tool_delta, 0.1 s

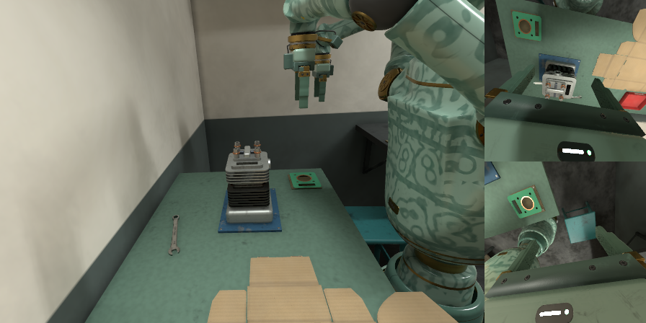R 295 161 1025, 0 100 0, 11 0 99, 110. L 148 112 678, 0 100 0, -11 0 -99, 110. Base. Camera 458, -2 38 92, 100 6 0

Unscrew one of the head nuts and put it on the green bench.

R499500500 L501500500 B517499482
